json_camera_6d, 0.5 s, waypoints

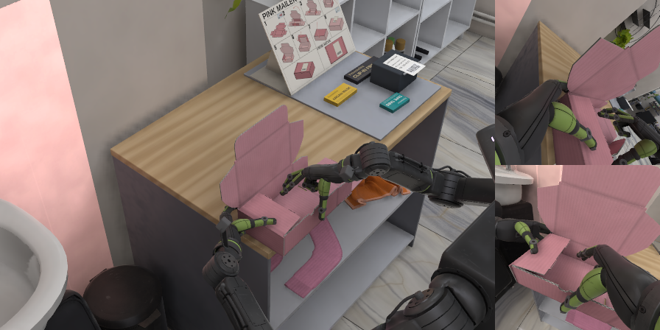R 141 96 1572, -37 83 42, -76 -53 37, 96, tips 15 -13 123, 24 105 125, 6 106 126, -10 41 66, -21 39 59. L 20 116 1546, 76 -33 56, 65 37 -66, 96, tips 19 16 121, 24 -110 123, 6 -107 126, -9 -41 66, -21 -39 60. Base. Camera 1175, -1 -75 -66
{"right": {"position": [0.141, 0.096, 1.572], "rotation": [-0.527, 0.183, -0.830, -0.764, -0.529, 0.369], "gripper": 0.096, "thumb": [0.015, -0.013, 0.123], "index": [0.024, 0.105, 0.125], "middle": [0.006, 0.106, 0.126], "ring": [-0.010, 0.041, 0.066], "little": [-0.021, 0.039, 0.059]}, "left": {"position": [0.020, 0.116, 1.546], "rotation": [-0.011, -0.867, -0.499, 0.652, 0.372, -0.661], "gripper": 0.096, "thumb": [0.019, 0.016, 0.121], "index": [0.024, -0.110, 0.123], "middle": [0.006, -0.107, 0.126], "ring": [-0.009, -0.041, 0.066], "little": [-0.021, -0.039, 0.060]}, "base": [0.000, 0.000, 0.000]}

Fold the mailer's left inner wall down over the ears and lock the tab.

{"right": {"position": [0.101, 0.116, 1.536], "rotation": [-0.387, 0.032, -0.922, -0.741, -0.605, 0.290], "gripper": 0.096, "thumb": [0.015, -0.012, 0.123], "index": [0.024, 0.106, 0.125], "middle": [0.006, 0.106, 0.126], "ring": [-0.010, 0.041, 0.066], "little": [-0.021, 0.039, 0.059]}, "left": {"position": [0.022, 0.122, 1.551], "rotation": [0.008, -0.864, -0.504, 0.655, 0.386, -0.650], "gripper": 0.096, "thumb": [-0.001, 0.013, 0.118], "index": [0.024, -0.106, 0.124], "middle": [0.006, -0.107, 0.126], "ring": [-0.010, -0.040, 0.066], "little": [-0.022, -0.039, 0.059]}, "base": [0.000, 0.000, 0.000]}
